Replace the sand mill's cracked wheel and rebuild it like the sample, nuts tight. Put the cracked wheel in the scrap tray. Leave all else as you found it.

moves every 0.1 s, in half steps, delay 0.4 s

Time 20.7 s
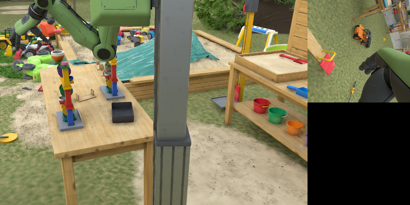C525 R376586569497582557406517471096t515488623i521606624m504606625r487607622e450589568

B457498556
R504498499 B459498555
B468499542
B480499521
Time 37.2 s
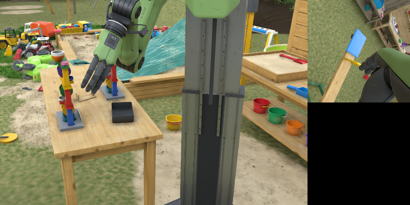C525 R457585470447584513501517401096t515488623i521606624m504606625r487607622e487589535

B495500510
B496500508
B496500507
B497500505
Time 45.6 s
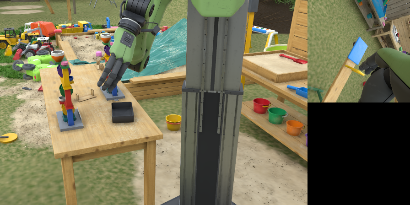C525 R465584469445583509508516402096t515488623i521606624m504606625r487607622e489588535

B539502569
B542503575
B544503577
R513508497500500500500 B543503578
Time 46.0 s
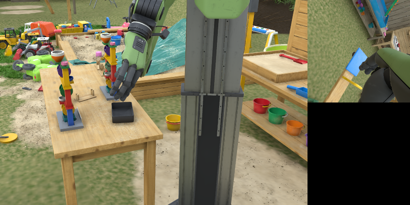C525 R479584445444583502521516404096t515488623i521606624m504606625r487607622e491589514

B541503574
B537503569
B533502558
B527501545
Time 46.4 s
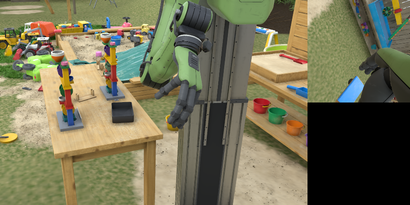C525 R512585410444582490541517410096t515488623i521606624m504606625r487607622e501589482

B520501534
R500496508 B512501522
hold
R487500503 B499500499
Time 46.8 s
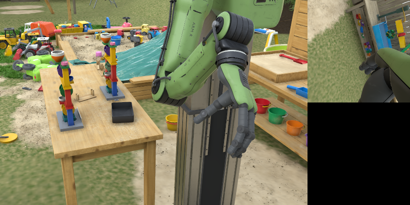C525 R534586388447583481556517419096t515488623i521606624m504606625r487607622e513589458

B498500496
B499500494
B500500493
B500500491
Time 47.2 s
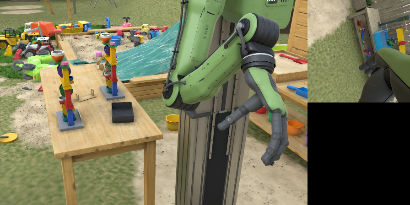C525 R539586385448582478559517421096t515488623i521606624m504606625r487607622e516589453

B499500489
B499500487
B499500486
B499500485
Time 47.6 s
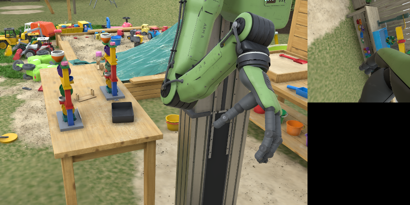C525 R538585386447582479558517420096t515488623i521606624m504606625r487607622e515589455

B498500484
B498500482
B499500480
B499500479
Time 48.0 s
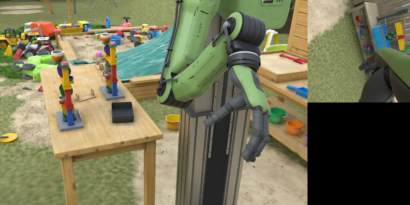C525 R532585388447582481555517418096t515488623i521606624m504606625r487607622e512589457

R529498510500502502500 B499501480
B498501481
R558502508 B498501483
R564506505 B498501484
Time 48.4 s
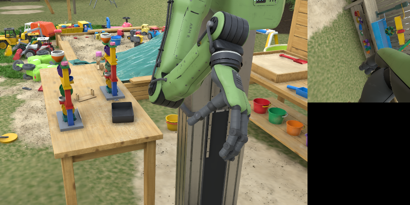C525 R520585389447583484551516415096t515488623i521606624m504606625r487607622e509589461

B499501484
B499501484
B499501485
B499501487
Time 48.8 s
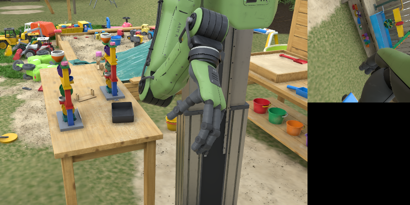C525 R511584393446583487546517413096t515488623i521606624m504606625r487607622e506588464

B499501488
B499501489
B499501491
B499501493
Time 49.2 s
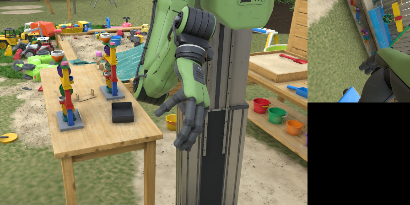C525 R504584396446583490542516411096t515488623i521606624m504606625r487607622e504588467

B500501495
hold
B500501499
R591514496499502504500
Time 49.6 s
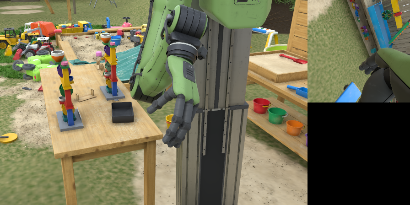C525 R500584398446583491540517410096t515488623i521606624m504606625r487607622e503588469

hold
hold
hold
hold
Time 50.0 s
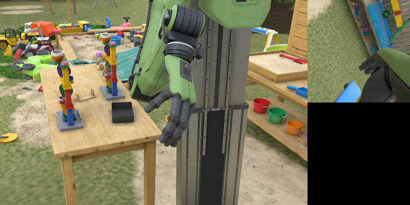C525 R499584399445583492539517410096t515488623i521606624m504606625r487607622e503588469

B500500500
R590514498
hold
hold
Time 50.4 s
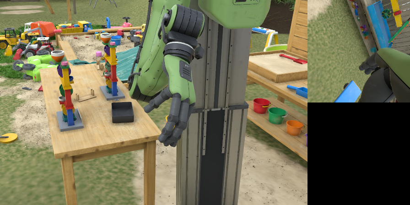C525 R499584399445583491540516410096t515488623i521606624m504606625r487607622e502588469

hold
hold
hold
hold
hold
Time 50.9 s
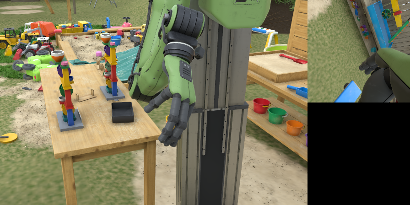C525 R499584399445583491540516410096t515488623i521606624m504606625r487607622e502588469

hold
R590514498
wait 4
B501500500
B509500502
B521500503
B527500501
B520500497
B508500494
B499500488
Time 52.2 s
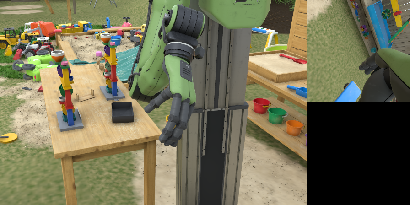C525 R500583397446583490541516410096t515488623i521606624m504606625r487607622e503588465

B495500476
R514514503 B493500463
B491500454
B490500447
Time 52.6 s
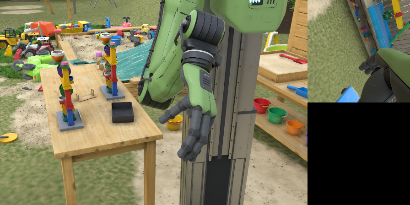C525 R510584388444582491540518410096t515488623i521606624m504606625r487607622e504589461

B490500439
B488501432
B487501424
B485501419
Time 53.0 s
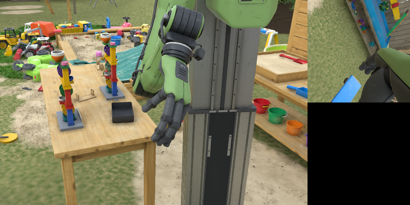C525 R491584402445583497529516406096t515488623i521606624m504606625r487607622e499588473

R622506494 B484501418
B485501418
R631498496496504507500 B490501410
B499502393
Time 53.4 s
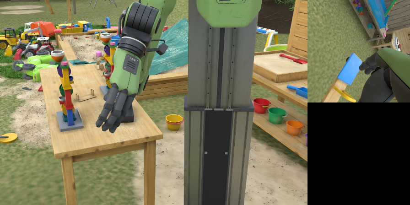C525 R463585422447584509511517402096t515488623i521606624m504606625r487607622e493588496

B506503382
B498504406
R546546352 B489504433
B487504452
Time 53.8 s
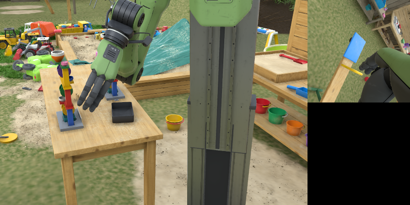C525 R458584457448583518493517402096t515488623i521606624m504606625r487607622e493588522

R523538415 B488503465
B490503480
R503514515 B491503494
R500510508 B493503506
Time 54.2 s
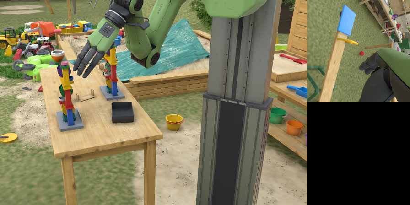C525 R450582484452583530468516407096t515488623i521606624m504606625r487607622e494588534

B493502515
B490502523
R527502469504500503500 B484502533
B477501548
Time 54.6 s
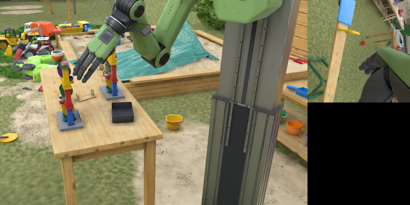C525 R451585491456583534460516410096t515488623i521606624m504606625r487607622e498589541

R573494464 B471500565
R598492438503500507500 B466499574
B461498581
B456497586
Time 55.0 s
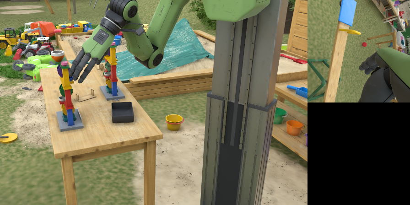C525 R445587494457584532465517408096t515488623i521606624m504606625r487607622e501588544

R563516439 B451496592
B448495595
B442494594
B439494592
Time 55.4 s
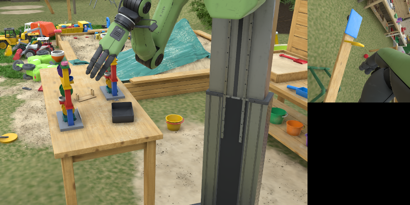C525 R466583486450583524481517403096t515488623i521606624m504606625r487607622e508589543

B439494591
B439493594
B442493591
B446494588
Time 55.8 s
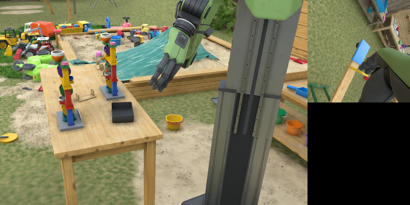C525 R508584470443581513503518402096t515488623i521606624m504606625r487607622e519589546

B449494584
B451494577
B451495568
B456495563
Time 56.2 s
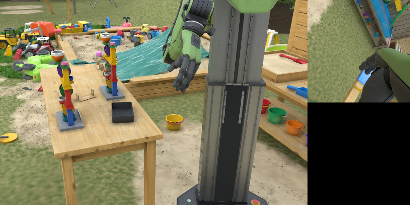C525 R518587479446584497529516406096t515488623i521606624m504606625r487607622e528589551

B463496555
R553498521 B468496546
B474496537
R502514488500502498500 B479497528
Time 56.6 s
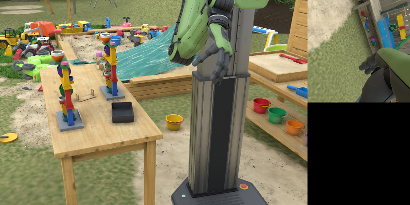C525 R542585483446583486549517415096t515488623i521606624m504606625r487607622e534589556

B485497516
R479502504 B491497506
hold
R517500497 B499498500
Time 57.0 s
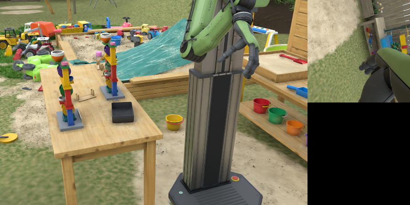C525 R565584492447582477560517422096t515488623i521606624m504606625r487607622e537589561

B498498502
B495498503
B492498501
B490498499
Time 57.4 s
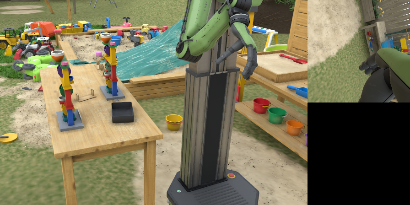C525 R562585496449583477561516423096t515488623i521606624m504606625r487607622e536589563

B490498497
B490498496
B491498497
B491498497
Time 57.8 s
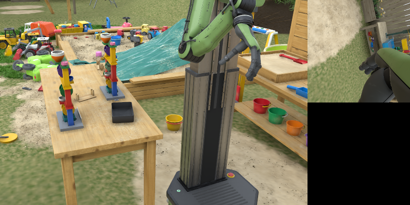C525 R563586496449583476562517423096t515488623i521606624m504606625r487607622e536589565

B493498497
B494498497
hold
hold
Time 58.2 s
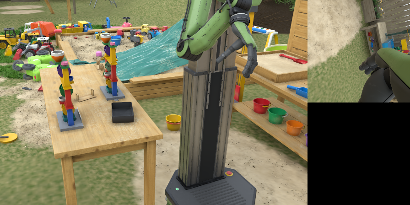C525 R562586500449582476562517423096t515488623i521606624m504606625r487607622e534589568

hold
hold
hold
hold
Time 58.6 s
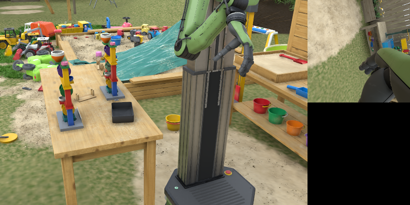C525 R560585503449583477562516423096t515488623i521606624m504606625r487607622e533589570

hold
hold
hold
hold
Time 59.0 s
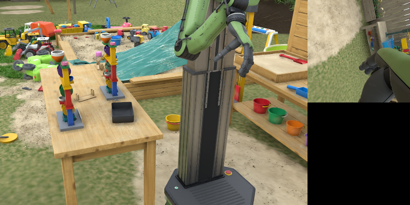C525 R560586502449583477562517423096t515488623i521606624m504606625r487607622e533589570

hold
B500500500
hold
hold
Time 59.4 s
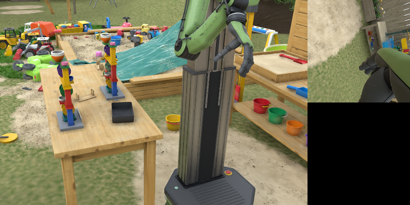C525 R560586502449583477562517423096t515488623i521606624m504606625r487607622e533589570

hold
hold
hold
hold
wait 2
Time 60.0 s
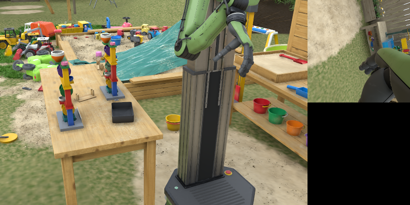C525 R560585502449583477562517423096t515488623i521606624m504606625r487607622e533589570

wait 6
B502500497
B509500484
B519499468
B525499461
R499504494 B523500470
B513500486
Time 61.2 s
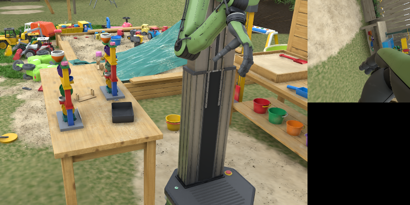C525 R558585502448582477560516422096t515488623i521606624m504606625r487607622e533589570

R525494526 B498500499
R538490532 B483500501
B470501496
B460501491
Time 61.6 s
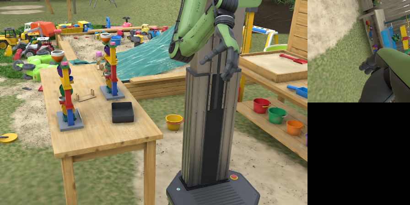C525 R545587493447583484553517417096t515488623i521606624m504606625r487607622e530589567

B450501490
B441502493
B435502495
B431500504
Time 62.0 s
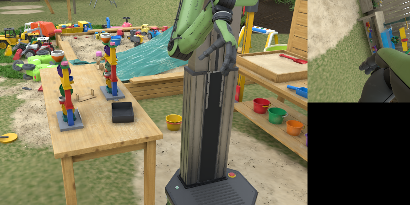C525 R546585505447583482554517418096t515488623i521606624m504606625r487607622e528589576

B429500506
B432501498
B437501496
B445501498
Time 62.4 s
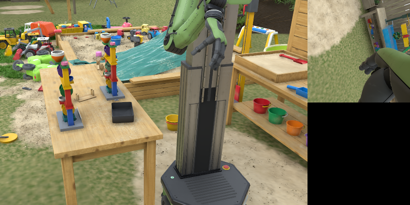C525 R540587528446583483553518417096t515488623i521606624m504606625r487607622e519589603

B452501499
R526530440 B462501500
B473501501
B484501499
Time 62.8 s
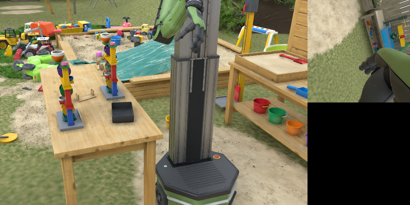C525 R528582564447583480553514416096t515488623i521606624m504606625r487607622e513589626

B494501498
B497501493
B493501484
B488501474
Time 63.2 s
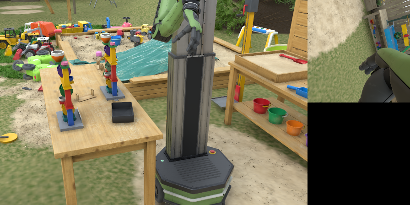C525 R528588564446583484553518417096t515488623i521606624m504606625r487607622e510589637

B485501466
R498506487 B482501457
B478502449
B475502441
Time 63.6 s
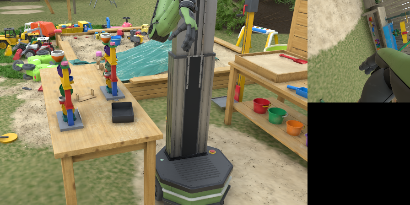C525 R521585575446582484549516414096t515488623i521606624m504606625r487607622e506589645

B472502436
B470502432
R503500496500500500500 B468502426
R500500498 B467503421
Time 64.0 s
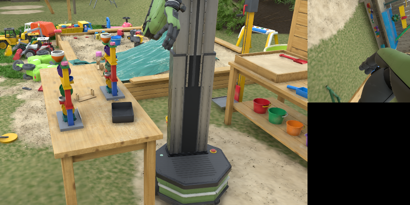C525 R502586590444582494535517408096t515488623i521606624m504606625r487607622e497589663

B465503417
B464503416
R501498504 B464503416
B465503416
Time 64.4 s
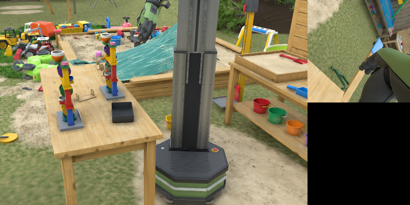C525 R480586619444582506515517403096t515488623i521606624m504606625r487607622e490589691

B466503418
B467503420
B467503424
B468503432
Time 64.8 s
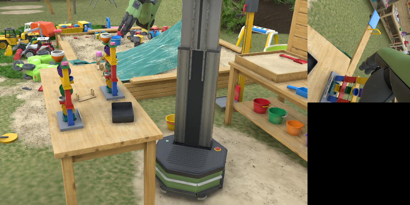C525 R462585658447582519490516402096t515488623i521606624m504606625r487607622e490589725

B470502438
R544500464 B473502444
B477502449
B482501456
